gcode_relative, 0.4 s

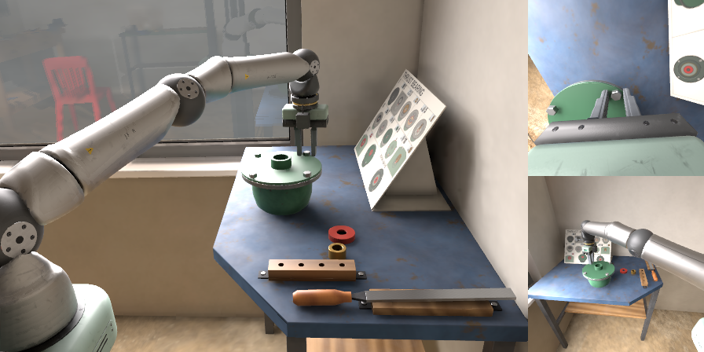R 637 -431 125, 2 -2 -100, -17 -99 1, 27. Camera -461 -428 553, 91 9 -41, 8 -100 -5

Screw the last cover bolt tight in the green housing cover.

G91 G1 X-0.1 Y-0.5 Z0.2 A-1.2 B1.7 C50.3 S26.5
